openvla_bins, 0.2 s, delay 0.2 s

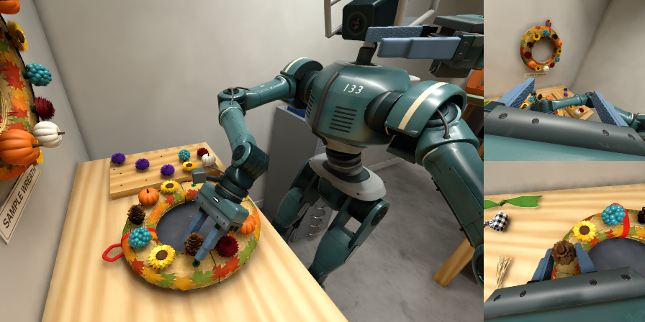R -96 174 449, -54 84 -1, -66 -41 62, 40. L 198 -172 312, -95 -14 27, 30 -57 76, 110. Base. Camera 473, 5 -86 -51

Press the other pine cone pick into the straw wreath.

127 139 134 128 128 128 63 128 128 128 128 128 128 255 128 128 128
